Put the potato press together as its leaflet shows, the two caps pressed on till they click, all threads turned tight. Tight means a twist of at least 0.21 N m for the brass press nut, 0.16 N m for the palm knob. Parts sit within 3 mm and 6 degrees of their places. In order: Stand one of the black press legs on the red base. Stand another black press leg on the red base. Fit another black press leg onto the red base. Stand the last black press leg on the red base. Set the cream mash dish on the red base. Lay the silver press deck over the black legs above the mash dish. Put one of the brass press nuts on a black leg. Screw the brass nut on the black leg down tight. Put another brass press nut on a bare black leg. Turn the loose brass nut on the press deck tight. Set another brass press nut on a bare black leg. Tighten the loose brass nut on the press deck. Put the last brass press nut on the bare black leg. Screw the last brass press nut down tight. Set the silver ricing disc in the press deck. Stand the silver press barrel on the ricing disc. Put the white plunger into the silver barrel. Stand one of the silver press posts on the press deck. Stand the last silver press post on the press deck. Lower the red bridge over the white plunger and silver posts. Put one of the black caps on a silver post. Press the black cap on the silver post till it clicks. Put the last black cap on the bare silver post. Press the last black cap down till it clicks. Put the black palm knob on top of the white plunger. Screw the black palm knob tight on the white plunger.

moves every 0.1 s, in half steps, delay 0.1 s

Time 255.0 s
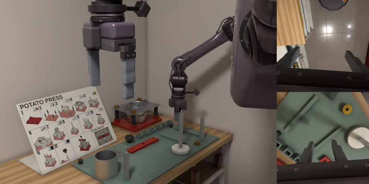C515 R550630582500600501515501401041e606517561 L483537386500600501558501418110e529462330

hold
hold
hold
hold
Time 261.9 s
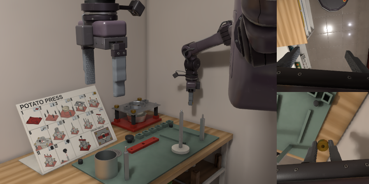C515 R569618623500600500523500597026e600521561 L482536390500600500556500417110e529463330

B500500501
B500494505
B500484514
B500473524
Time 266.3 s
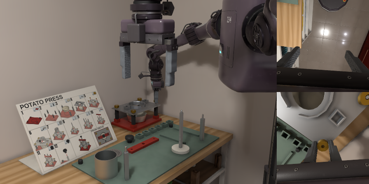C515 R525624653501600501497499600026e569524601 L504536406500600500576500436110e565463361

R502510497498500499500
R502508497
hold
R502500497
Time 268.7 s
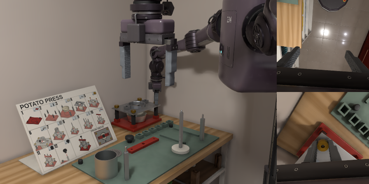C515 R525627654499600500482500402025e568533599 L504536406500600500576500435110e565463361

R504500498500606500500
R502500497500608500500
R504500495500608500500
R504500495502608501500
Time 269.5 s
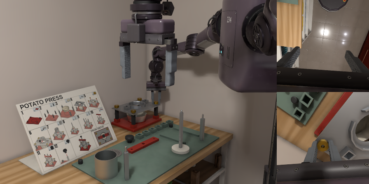C515 R525627654501600501402501522025e568537598 L504536406500600500576500435110e565463361

R502500497502608501500
R502500497502600501511
R502500497499564502500
R502500497499528502500
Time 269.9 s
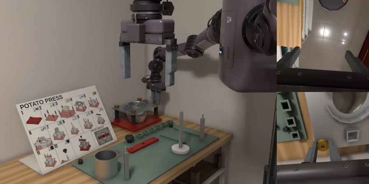C515 R525627653501600500439501579031e568538597 L504536406500600500576500436110e565463361

hold
hold
hold
hold
hold
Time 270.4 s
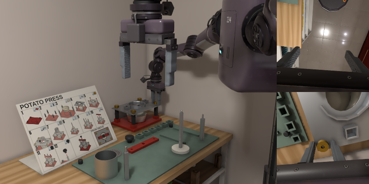C515 R525627653501600500440500580036e568538597 L504536406500600500576500436110e565463361

R502496497
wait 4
R504496495
R505496494
hold
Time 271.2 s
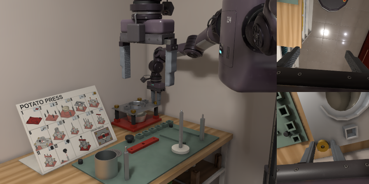C515 R525627653501600500440500580036e569538597 L504536406500600500576500435110e565463361

hold
hold
R502496497502456501500
R502494497502412501500
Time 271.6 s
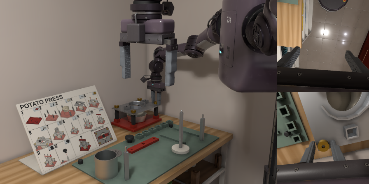C515 R525627653500600501423500564036e569538597 L504536406500600500576500435110e565463361

R504494498500398500500
R505496496501396498500
R502498497500396500500
R502498497500396500500
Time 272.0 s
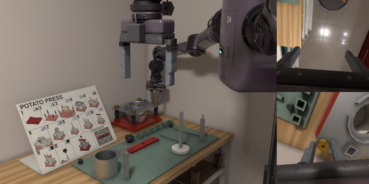C515 R525626653500600501400500501036e570536598 L504536406500600500576500435110e565463361

R502496497502396501500
R505498496502396501500
R504498498500396500500
R502496497500396500500
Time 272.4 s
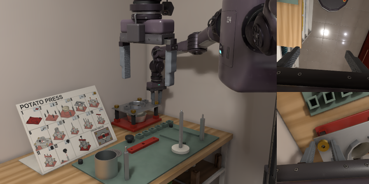C515 R525627654499600501429500430036e570534599 L504536406500600500576500435110e565463361

R501496496500396500500
R502496497501396498500
R502496497502396501500
R502498497502396501500
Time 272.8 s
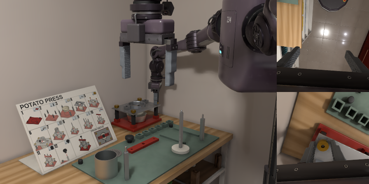C515 R525626653499600500500500400036e570533599 L504536406500600500576500436110e565463361

R504498498500396500500
R502496497500396500500
R501498496500396500500
R502498497503396500500
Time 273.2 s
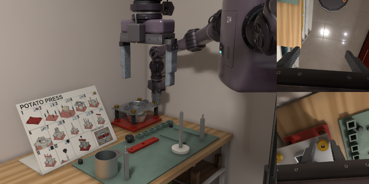C515 R525626654499600499577500437036e567531599 L504536406500600500576500436110e565463361

R502496497502396501500
R505496496500396500500
R502496497500396500500
R501498496502396501500
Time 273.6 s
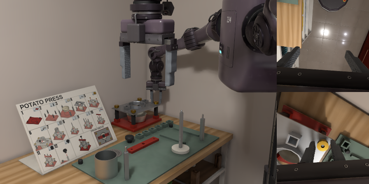C515 R525626653500600499599500510036e566530599 L504536406500600500576500436110e565463361

R502498497502396501500
R505498496501396498500
R504496495500396500500
R502496494500396500500
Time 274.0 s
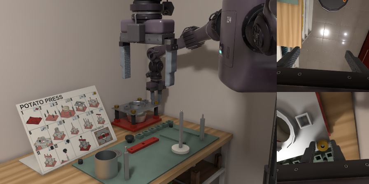C515 R525626653501600499570500571036e566528600 L504536406500600500576500436110e565463361

R502498497502396501500
R502498497500404500484
R504496498500438500500
R502498497500482500500
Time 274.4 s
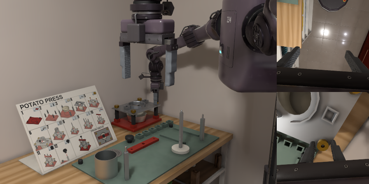C515 R525626653501600500512500599036e566526600 L504536406500600500576500436110e565463361

R505500496500536500500
R504500495500582500500
R502500497500602500500
R502500497500604500500
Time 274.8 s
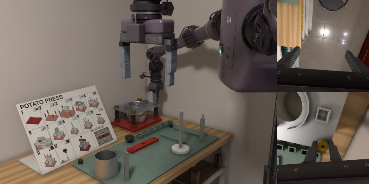C515 R525627653501600499557500582026e566528600 L504536406500600500576500436110e565463361

R504500495500604500493
R504500495500604500504
R502500497500604500500
R502500497500604500500
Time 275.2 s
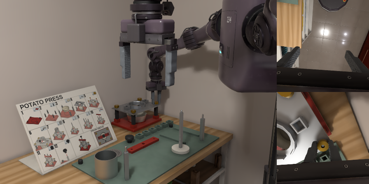C515 R525627654500600499600500508026e566530599 L504536406500600500576500435110e565463361

R502500497500604500500
R502500497500604500500
R504500495500604500500
R504500495500604500500
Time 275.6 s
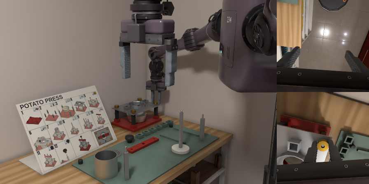C515 R525627654500600500582500443026e567531599 L504536406500600500576500436110e565463361

R504500495500604500500
R504500495500604500500
R504500495500604500500
R504500495500606500500
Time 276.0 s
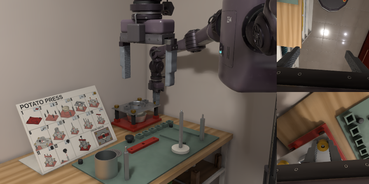C515 R525627653499600500517500401026e568533599 L504536406500600500576500436110e565463361

R504500495499604502500
R504500495499604502500
R504500495500604500500
R504500495500604500500
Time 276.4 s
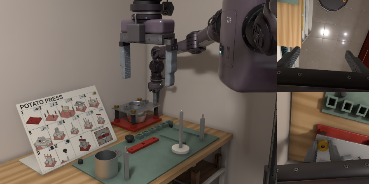C515 R525627653499600501442500419026e570534599 L504536406500600500576500436110e565463361

R504500495500604500500
R504500495500604500500
R504500495500606500500
R504500495500606500500
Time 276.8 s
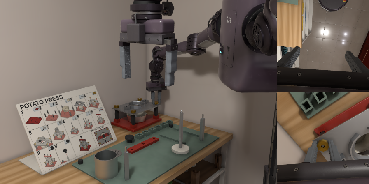C515 R525627653500600501400500494026e570536598 L504536406500600500576500436110e565463361

R504500495500604500500
R504500495500604500500
R504500495499604502500
R504500495499598502510
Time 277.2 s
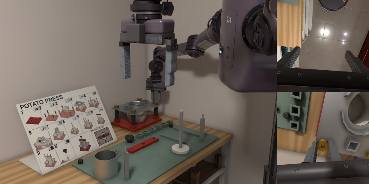C515 R525627653501600501419500559026e569538597 L504536406500600500576500436110e565463361

R504500495500564500500
R504500495500526500500
R504498495500506500500
R502496497
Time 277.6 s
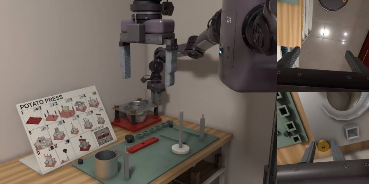C515 R525627653501600500440500580036e569539597 L504536406500600500576500435110e565463361

hold
hold
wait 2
R502496497500456500500
R502494497500412500500
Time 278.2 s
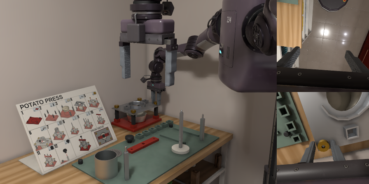C515 R525627653501600500423500564036e569538597 L504536406500600500576500436110e565463361

R504494498502396501500
R505496496502396501500
R505498496500396500500
R504496498500396500500
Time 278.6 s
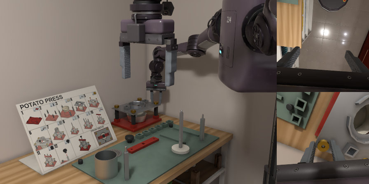C515 R525627653500600501400500491036e570537598 L504536406500600500576500436110e565463361

R502496497500396500500
R502498497500396500500
R501498498502398501500
R504496498502396501500
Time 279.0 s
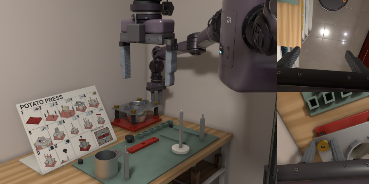C515 R525627653499600501429500430036e570535599 L504536406500600500576500436110e565463361

R505496496501396498500
R502496497501396498500
R501496496500396500500
R502498497500396500500
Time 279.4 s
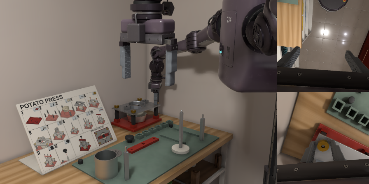C515 R525627653499600500500500400036e569533599 L504536406500600500576500435110e565463361

R502498497502396501500
R502496497502396501500
R502496497500396500500
R502498497500396500500
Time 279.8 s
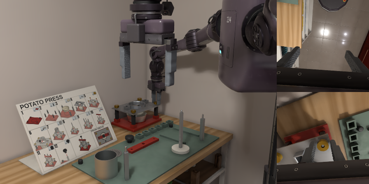C515 R525626654499600499577500437036e568532599 L504536406500600500576500436110e565463361

R501498496500396500500
R502498497502396501500
R504498495502396501500
R505496496501396498500
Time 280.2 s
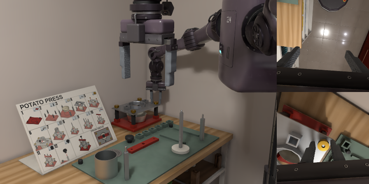C515 R525627653500600499600500501036e567530600 L504536406500600500576500436110e565463361

R502496497500396500500
R501498496500396500500
R502498497502396501500
R504496495502396501500
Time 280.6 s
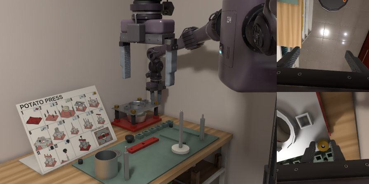C515 R525627653501600499570500572036e566529600 L504536406500600500576500436110e565463361

R504496495500398500500
R505496496500404500484
R502498497500436500500
R502498497500480500500
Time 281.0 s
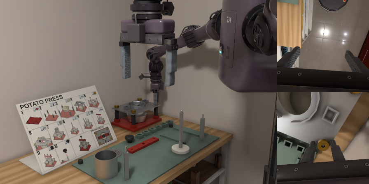C515 R525627653501600500512500599036e567527600 L504536406500600500576500435110e565463361

R501500496500538500500
R502500497500582500500
R502500497500600500500
R502500497500604500493
